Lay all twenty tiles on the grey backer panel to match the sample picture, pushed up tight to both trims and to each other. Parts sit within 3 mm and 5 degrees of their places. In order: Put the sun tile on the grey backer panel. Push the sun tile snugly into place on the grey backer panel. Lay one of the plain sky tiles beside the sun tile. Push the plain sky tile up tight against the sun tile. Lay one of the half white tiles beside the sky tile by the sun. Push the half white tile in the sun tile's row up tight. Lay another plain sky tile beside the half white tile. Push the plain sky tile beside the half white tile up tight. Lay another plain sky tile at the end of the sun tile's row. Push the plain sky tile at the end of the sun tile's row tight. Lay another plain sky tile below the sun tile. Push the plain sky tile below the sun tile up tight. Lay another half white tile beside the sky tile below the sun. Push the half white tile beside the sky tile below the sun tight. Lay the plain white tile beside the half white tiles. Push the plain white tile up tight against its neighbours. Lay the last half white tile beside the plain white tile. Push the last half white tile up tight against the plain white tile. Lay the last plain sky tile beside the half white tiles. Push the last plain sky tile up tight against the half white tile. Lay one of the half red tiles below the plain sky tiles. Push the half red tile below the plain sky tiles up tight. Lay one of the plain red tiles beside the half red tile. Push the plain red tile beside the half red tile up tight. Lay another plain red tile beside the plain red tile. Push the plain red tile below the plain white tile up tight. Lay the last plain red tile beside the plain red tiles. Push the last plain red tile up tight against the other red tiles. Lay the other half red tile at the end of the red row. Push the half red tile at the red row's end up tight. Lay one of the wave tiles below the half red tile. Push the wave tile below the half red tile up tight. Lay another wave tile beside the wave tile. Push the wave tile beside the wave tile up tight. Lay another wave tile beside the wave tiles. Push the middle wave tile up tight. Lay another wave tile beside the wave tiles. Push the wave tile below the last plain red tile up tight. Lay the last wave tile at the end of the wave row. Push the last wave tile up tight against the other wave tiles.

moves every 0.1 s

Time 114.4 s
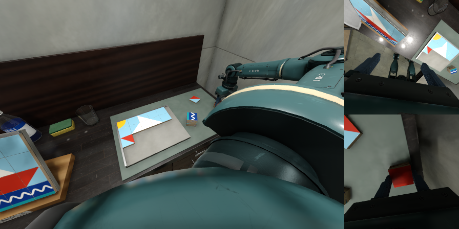C546 R575618383500600500591500541054e600532319 L404533284501600500571500571110e392501214 E455546

R494486497
R487482493
R474481487
R462483481e502500497
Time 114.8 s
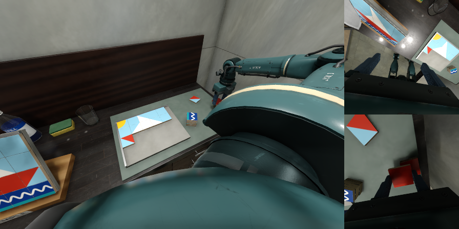C546 R566609378500600500591500541054e602530317 L404533284500600500571500571110e392501214 E455546

R453489477500499500500e499504502
R448494475500499500500e496505507
R446498473e491505513
R445500472500499500500e488509517
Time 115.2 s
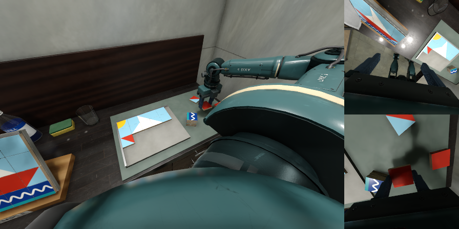C546 R543607367500600500591500542054e600532320 L404533284500600500571500571110e392501214 E455546

R445500473
R444500473
R445500473
R445500473500499501500
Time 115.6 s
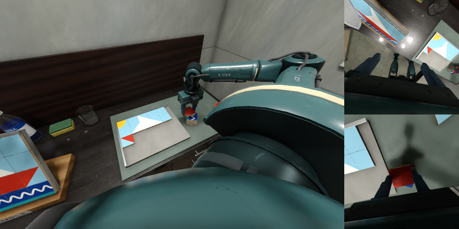C546 R519607354500600500590500543054e591538330 L404533284500600500571500571110e392501214 E455546

R445500473
R446501473
R445501472e451517527
R445502472499499500500e446516524
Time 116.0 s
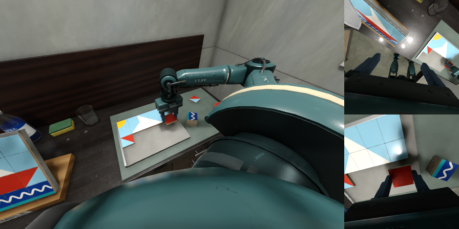C546 R495607342500600500590500544054e572546343 L404533284500600500571500571110e392500214 E455546

R446505473
R446511473500499501500
R450513475
R457512478
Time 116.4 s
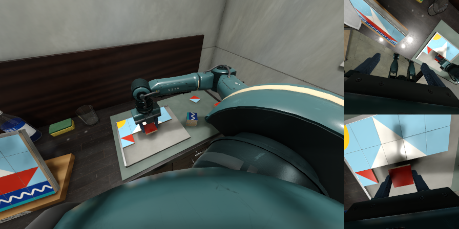C546 R472612331500600500589500546054e548555349 L404533284500600500571500571110e393501214 E455546

R469510484
R482507490
R492503496
R498501499
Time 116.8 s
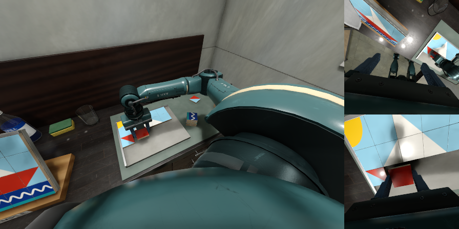C546 R465614327500600500589500546054e537558348 L404533284500600500571500571110e392501214 E455546

hold
hold
hold
R500504500500499500500
R499509500
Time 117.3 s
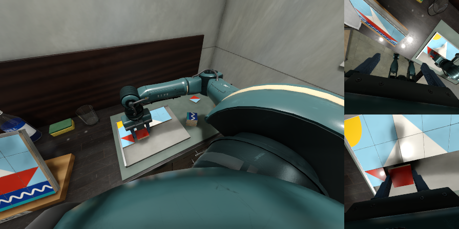C546 R465616327500600500589500546054e537559348 L404533284501600500571500571110e392501214 E455546

R499511500
R499509501
R499507502
R499505502
